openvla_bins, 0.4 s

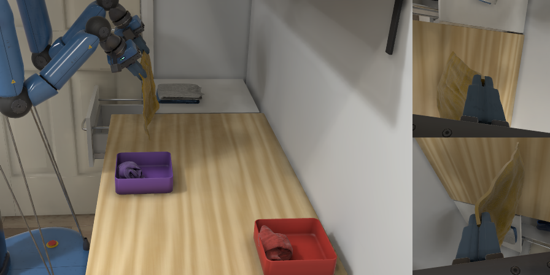R -211 -207 1685, 49 52 71, -85 48 23, 4. L -220 -312 1850, 50 68 54, 86 -44 -25, 3. Base. Camera 1590, 3 -90 -43

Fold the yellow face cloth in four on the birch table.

123 121 123 110 120 126 1 115 135 131 107 117 120 1 128 128 128
